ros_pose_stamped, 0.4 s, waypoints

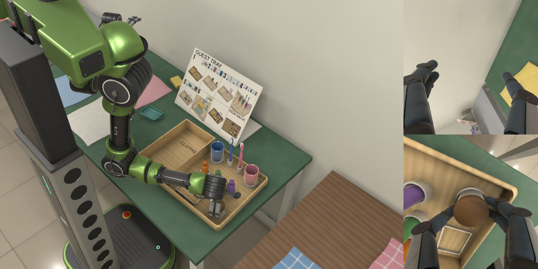R 265 -420 42, 0 0 -100, -86 -50 0, 47, tips 0 -32 145, 12 33 147, -12 31 147. L 628 537 236, 85 34 -40, -42 -3 -91, 118, tips 0 68 146, 12 -67 147, -12 -67 147. Base. Camera -362 -972 1312, 49 49 -72, 72 -70 0
right_pose: {position: {x: 0.2650, y: -0.4202, z: 0.0421}, orientation: {x: -0.867, y: 0.498, z: 0.000, w: 0.001}}
right_gripper: {position: 0.0467}
right_thumb: {thumb_x: 0.0000, thumb_y: -0.0322, thumb_z: 0.1454}
right_index: {index_x: 0.0115, index_y: 0.0325, index_z: 0.1468}
right_middle: {middle_x: -0.0115, middle_y: 0.0307, middle_z: 0.1466}
left_pose: {position: {x: 0.6279, y: 0.5373, z: 0.2363}, orientation: {x: -0.661, y: 0.515, z: -0.278, w: 0.470}}
left_gripper: {position: 0.1183}
left_thumb: {thumb_x: 0.0000, thumb_y: 0.0681, thumb_z: 0.1457}
left_index: {index_x: 0.0115, index_y: -0.0673, index_z: 0.1470}
left_middle: {middle_x: -0.0115, middle_y: -0.0672, middle_z: 0.1470}
base: {forward: 0.0000, left: 0.0000, turn_left: 0.000}

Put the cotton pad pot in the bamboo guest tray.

right_pose: {position: {x: 0.2656, y: -0.4202, z: 0.0419}, orientation: {x: -0.867, y: 0.498, z: 0.000, w: 0.001}}
right_gripper: {position: 0.0614}
right_thumb: {thumb_x: 0.0000, thumb_y: -0.0407, thumb_z: 0.1456}
right_index: {index_x: 0.0115, index_y: 0.0404, index_z: 0.1469}
right_middle: {middle_x: -0.0115, middle_y: 0.0396, middle_z: 0.1467}
left_pose: {position: {x: 0.6280, y: 0.5373, z: 0.2361}, orientation: {x: -0.661, y: 0.515, z: -0.278, w: 0.470}}
left_gripper: {position: 0.1180}
left_thumb: {thumb_x: 0.0000, thumb_y: 0.0680, thumb_z: 0.1458}
left_index: {index_x: 0.0115, index_y: -0.0671, index_z: 0.1470}
left_middle: {middle_x: -0.0115, middle_y: -0.0671, middle_z: 0.1471}
base: {forward: -0.0001, left: 0.0001, turn_left: 0.000}
